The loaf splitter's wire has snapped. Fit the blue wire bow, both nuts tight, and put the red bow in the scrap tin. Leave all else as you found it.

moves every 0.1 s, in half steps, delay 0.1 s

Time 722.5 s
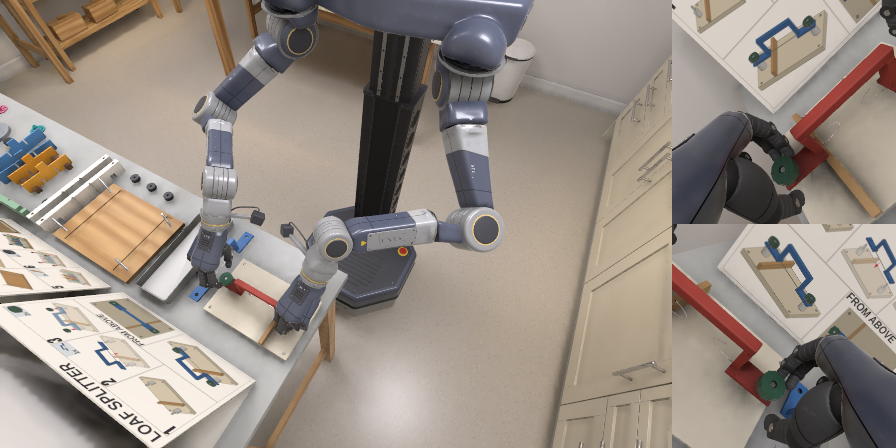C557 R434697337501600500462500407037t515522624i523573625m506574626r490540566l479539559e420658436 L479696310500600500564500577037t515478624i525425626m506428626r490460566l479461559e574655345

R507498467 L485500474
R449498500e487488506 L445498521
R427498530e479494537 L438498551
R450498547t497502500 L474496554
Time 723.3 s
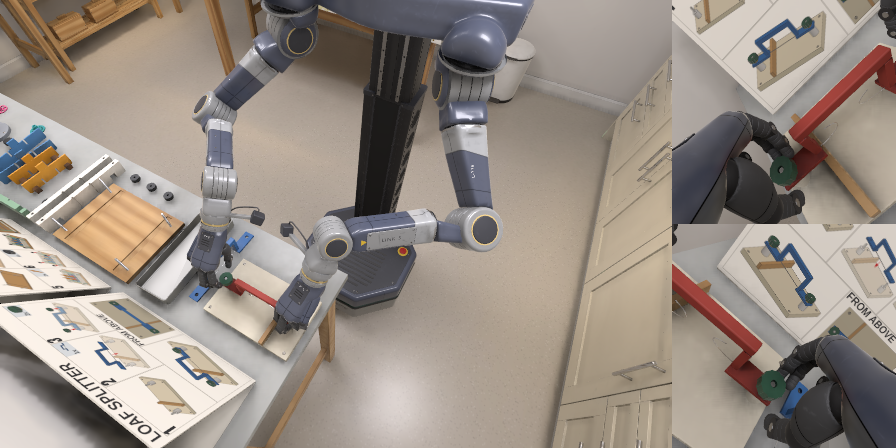C557 R434697337501600500462500407036t515523624i524573626m506574626r490540566l479539559e420658436 L479697310500600500564500576037t515478624i525425626m506427626r490460566l479461559e574655345

R507498464 L485500474e473484485
R450496498 L444498519e449490490
R428498531 L440496550e451498496
R450498547498502501500 L475496555
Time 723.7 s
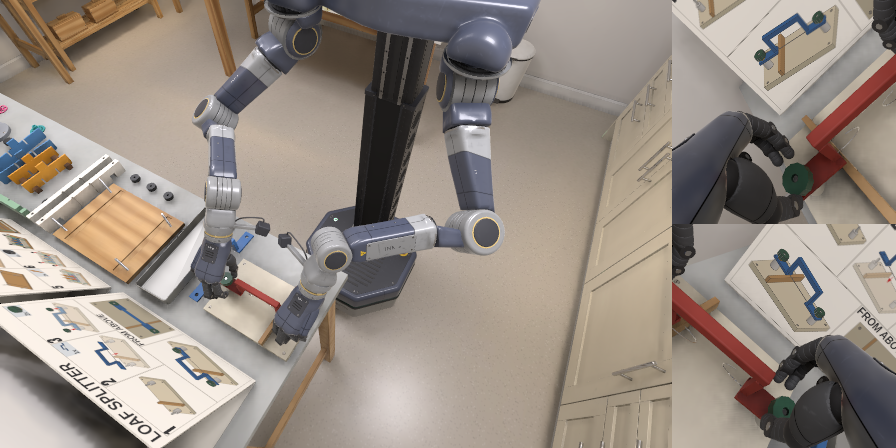C557 R430697335501600500463501407038t518519625i524571626m506571625r490540566l479539559e419656435 L473697311500600500564499577038t513481625i524429625m506429625r490460566l479461559e567653343

R497498538 L521498529
R554500503e509504488 L559500481
R576498473e514494453 L566500451
R556500458e513488446 L532502450
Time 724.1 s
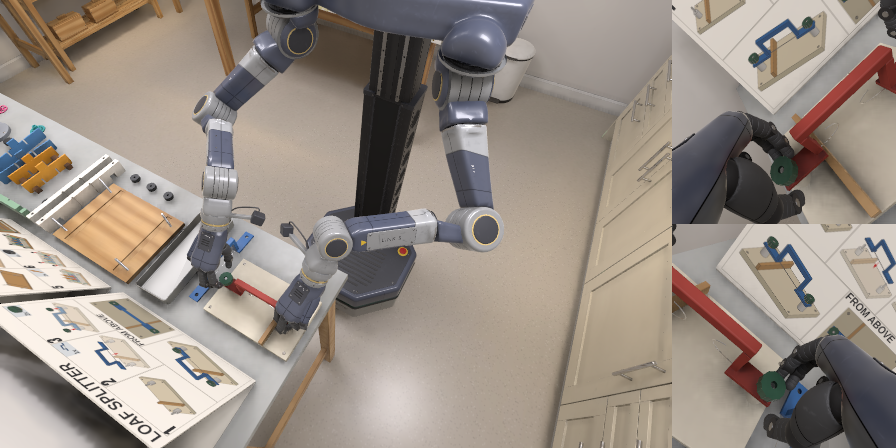C557 R434697337500600500462500408036t515522625i524573626m506574626r490540566l479539559e419658435 L479696310500600500564500576037t515478624i525425626m506427626r490460566l479461559e574655345

R508498465 L485500474
R449498497 L445496521
R427498530 L438496551e452496494
R450498547 L474496554e486502501
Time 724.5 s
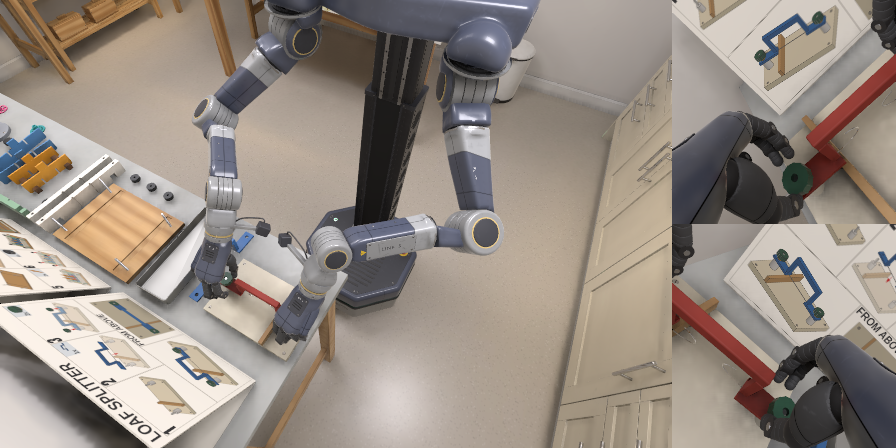C557 R430696335500600500463500407038t519518625i524571626m506571625r490540566l479539559e419656435 L473696311500600501564499577037t513481625i524429625m506429625r490460566l479461559e567654343

R497500538t495505499 L520498528
R553500506t499501500 L560500483
R576498473e514496453 L567500452
R556498458t501500500 L530502451
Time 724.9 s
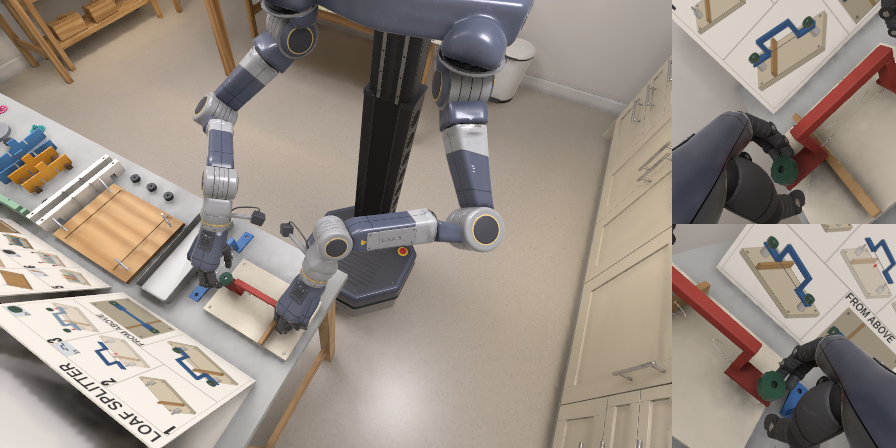C557 R434697337500600500462500408036t514522625i524573626m506574626r490540566l479539559e420658435 L479696310500600500564500577037t515478624i525425626m506427626r490460566l479461559e574655345

R507498467t501500500 L485500474
R449498497 L445498521e449486487
R428498529 L440498550e451492493
R450498547 L475496553
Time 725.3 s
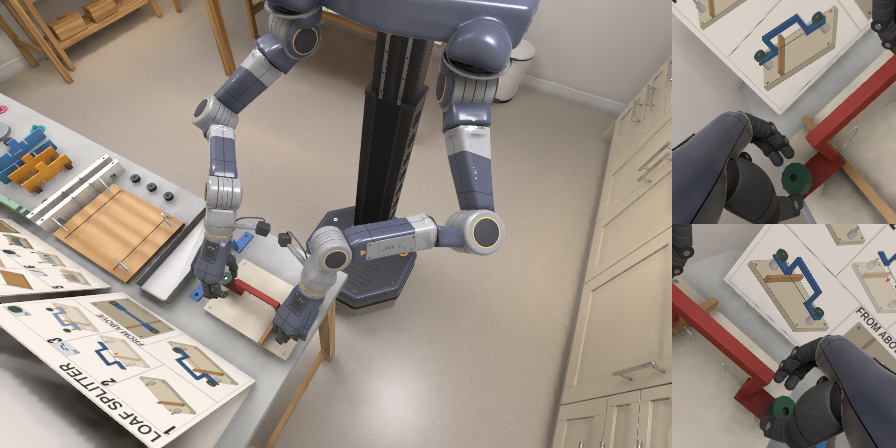C557 R430696335500600500463500407038t519518625i524571626m506571625r490540566l479539559e419656435 L473696311500600500564500577037t513481625i524429625m506429625r490460566l479461559e567653343

R497500538t495505499 L521498529
R554500503 L559498481
R576498473t500501500 L566500451
R556498458t501499500e512486447 L532502450
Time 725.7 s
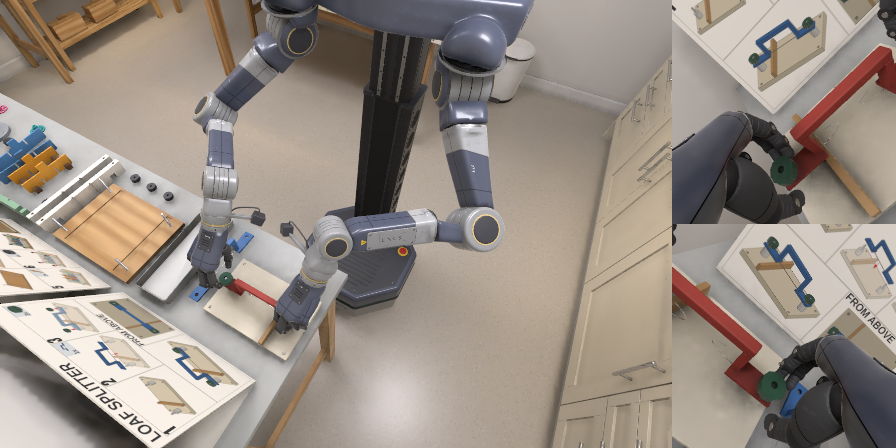C557 R434696337500600500462500408035t514523624i524573626m506574626r490540566l479539559e420658435 L479696310500600500564500577037t515478624i525425626m506427626r490460566l479461559e574655345

R507498467 L485500474
R448498498 L445498521e450486486
R427498530 L438498551e453492492
R452498546t497502500 L475496553
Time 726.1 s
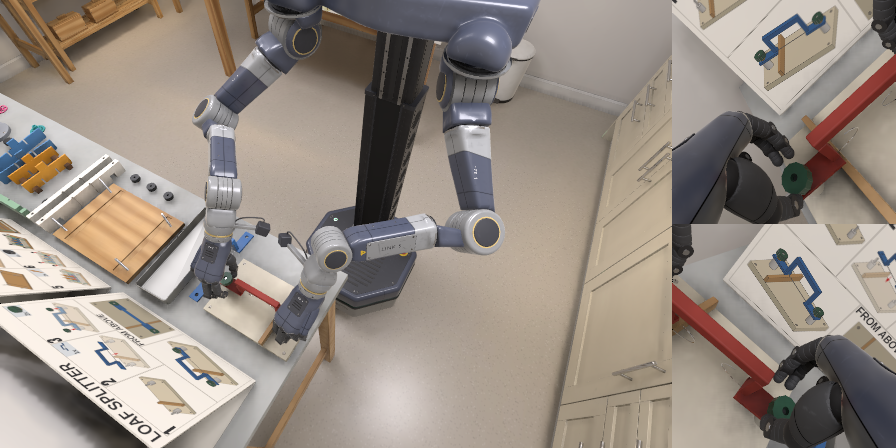C557 R429696335500600500462500407038t519518625i524571626m506571625r490540566l479539559e419656435 L473696311500600500564500577037t513481625i524429625m506429625r490460566l479461559e567653343

R500500538t495505499 L521498529
R555498505t499502500 L560498483
R577496478 L571500454
R562498482 L550502466
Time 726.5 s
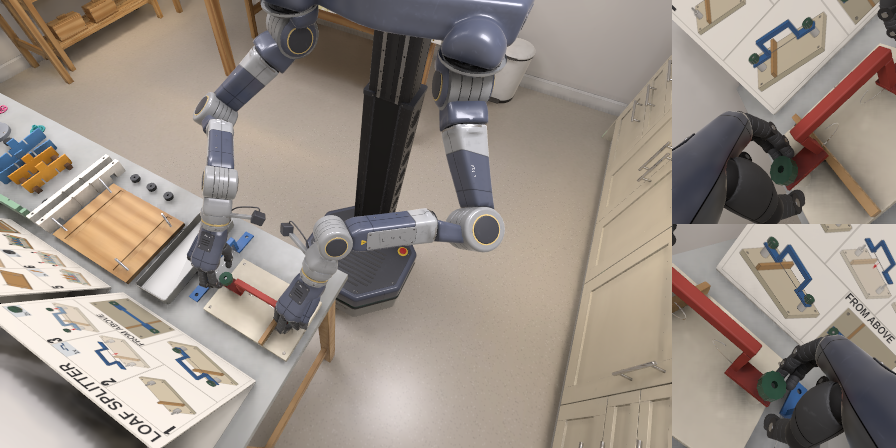C557 R434696337500600499462500408036t515523624i524573626m506575626r490540566l479539559e420659436 L480696310500600500564500576037t515478624i525424626m506427626r490460566l479461559e575655345

R528500496e500494487 L523500490
Rm500495499
hold
hold
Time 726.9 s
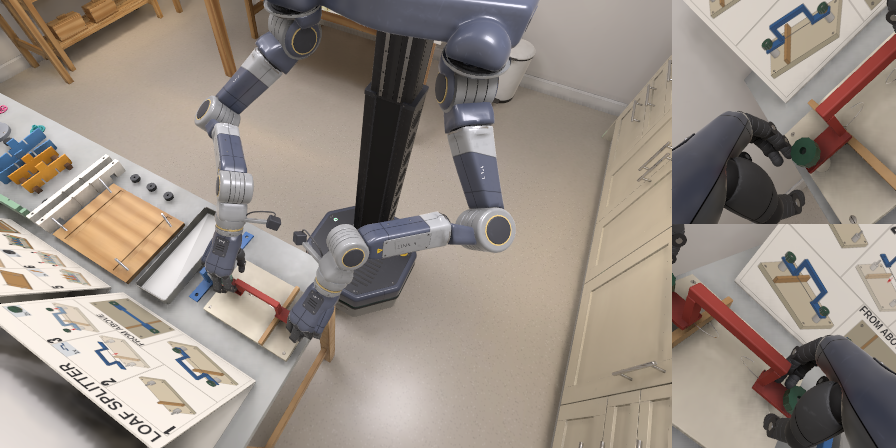C557 R438696336500600500463500407034t515523625i524571626m507573626r490540566l479539559e420658434 L483696309500600500564500577034t515478624i524429625m506429625r490460566l479461559e576655345

Rm500497499
Rm499496499 L498500501
hold
hold
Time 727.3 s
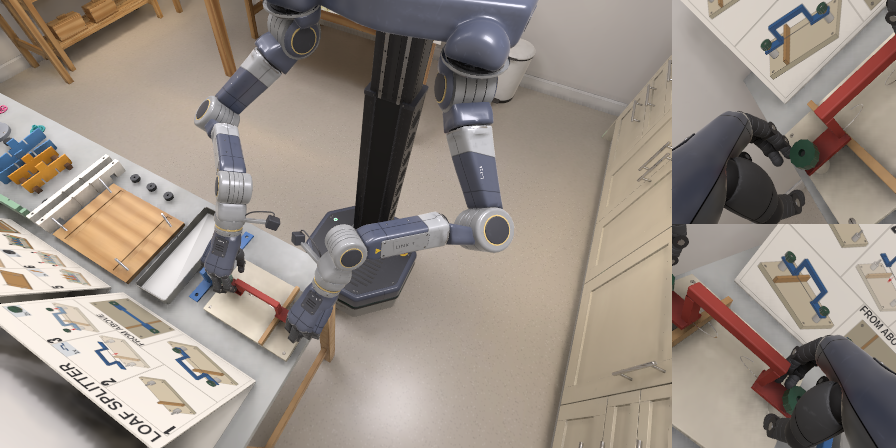C557 R438696336500600500463500407034t515523625i524571626m507572625r490540566l479539559e420658434 L482696309500600500564500577034t515478624i524429625m506429625r490460566l479461559e576655345

R493498485 L484498490e483486488
R484498470 L465498482
R453498489m500499500 L445498511
R431500522500500500500m500502501 L438498544
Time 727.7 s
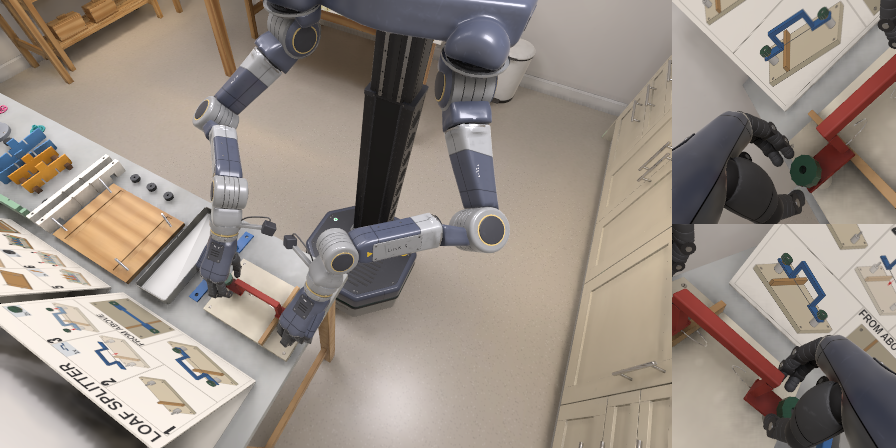C557 R434696332501600500463501407034t518521625i524571626m506569625r490540566l479539559e420656432 L476696307501600500564499577036t512480624i524429625m506429625r490460566l479461559e569653343

R448498544 L469498555
R486498544t494506499 L511498540t505494500e518510506
R544500514t498502500e505506496 L552498495t501498500e547504504
R577498478t500501500e513496459 L566500455e552500505
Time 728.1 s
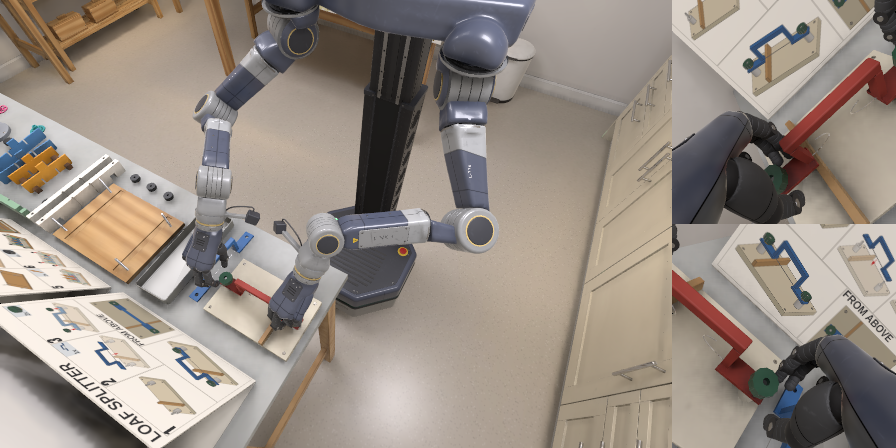C557 R429696339500600500462500408035t514523624i523574626m506571626r490540566l479539559e419658439 L475696314500600500564500576036t516478624i524429625m507424626r490460566l479461559e571654344

R563498458t501500500 L540502448e519492498
R519498460m501498499 L496500465e479486489
R460496491 L450498511e452490487
R426498526 L433498548e445498495
